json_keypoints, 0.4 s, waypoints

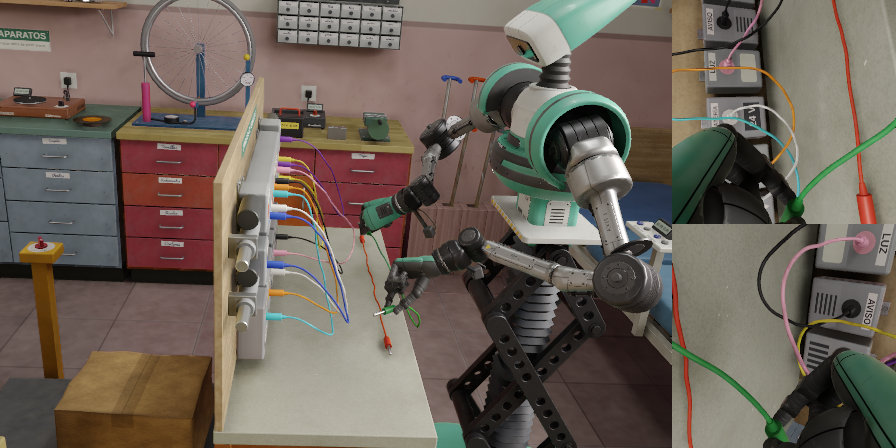R 367 -213 925, 16 -75 -65, 92 36 -18, 2, tips 15 35 125, 15 60 126, 7 44 64, -10 41 58, -22 42 52. L 347 185 910, 52 44 -73, -65 76 0, 4, tips 15 -32 124, 16 -57 126, 7 -44 65, -10 -43 57, -22 -41 52. Base. Camera 561 1454 1590, -6 -93 -36, -100 4 6
{"right": {"points": [347.0, -123.8, 1002.2, 356.5, -217.2, 926.6, 376.8, -209.2, 922.7], "thumb": [14.8, 35.0, 124.6], "index": [15.4, 60.4, 126.0], "middle": [6.7, 44.1, 64.4], "ring": [-9.9, 41.5, 57.6], "little": [-21.7, 41.5, 52.2]}, "left": {"points": [283.9, 131.8, 997.5, 338.9, 193.7, 909.9, 354.1, 175.7, 909.9], "thumb": [15.3, -32.2, 124.2], "index": [15.8, -57.4, 125.9], "middle": [6.8, -44.1, 64.8], "ring": [-10.3, -42.6, 57.0], "little": [-21.5, -40.8, 52.1]}, "base": [0.0, 0.0, 0.000]}

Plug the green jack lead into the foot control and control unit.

{"right": {"points": [344.1, -132.5, 1027.0, 375.4, -223.4, 954.4, 390.7, -211.6, 949.0], "thumb": [16.9, 45.0, 121.6], "index": [17.4, 51.4, 123.0], "middle": [6.6, 44.1, 64.2], "ring": [-9.9, 42.5, 56.6], "little": [-21.3, 41.6, 52.0]}, "left": {"points": [296.1, 85.2, 1021.7, 354.8, 142.8, 933.7, 367.0, 127.0, 933.8], "thumb": [16.2, -40.6, 122.1], "index": [16.9, -48.9, 123.1], "middle": [6.7, -44.0, 64.6], "ring": [-10.5, -42.9, 56.8], "little": [-20.8, -40.3, 52.5]}, "base": [0.1, 0.0, 0.000]}
